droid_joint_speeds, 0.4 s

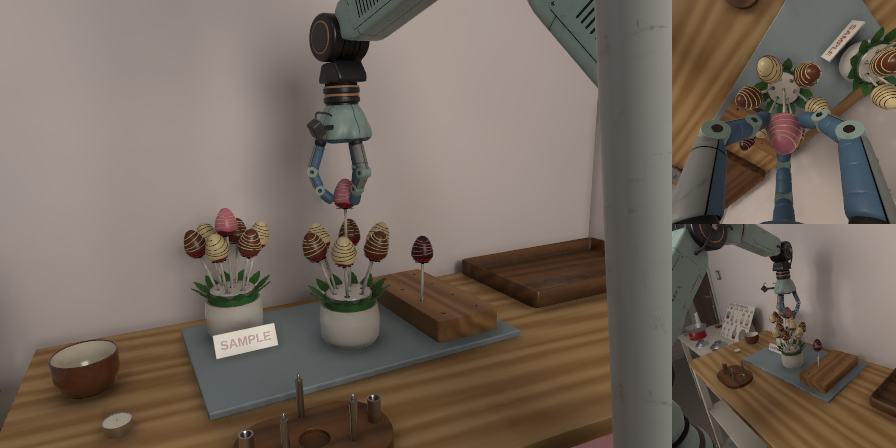R joints -13 27 73 -2 72 2, 548 128 275, 1 0 -100, 98 20 1, 36, tips 0 -26 146, 23 13 146, -23 13 146. Torso joints 280. Base. Camera -235 445 415, 91 -35 -22, -37 -93 -5

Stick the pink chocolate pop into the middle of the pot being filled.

[-0.02, 0.03, 0.09, -0.05, -0.12, 0.04, 0.85, 0.000, 0.000, 0.000, 0.004, -0.003, 0.002, 0.000, 0.000, 0.000, 0.000, 0.000, 0.000, 0.000]
